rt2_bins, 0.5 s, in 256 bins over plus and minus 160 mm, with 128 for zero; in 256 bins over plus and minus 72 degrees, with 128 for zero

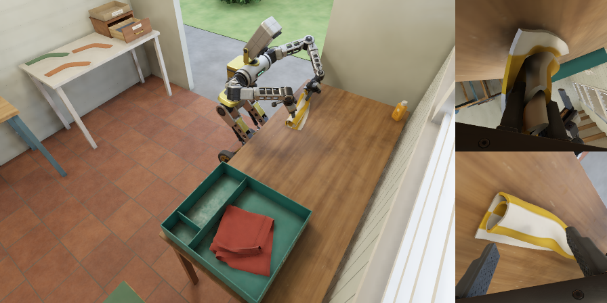R 429 -150 122, -3 45 -89, -82 50 29, 80. L 426 89 62, 1 -91 -40, 81 -23 54, 15. Base. Camera 944 -1368 1180, -44 51 -74, 79 61 -5

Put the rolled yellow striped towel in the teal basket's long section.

0 132 170 128 108 123 155 40 131 128 128 129 150 138 227 128 128 128
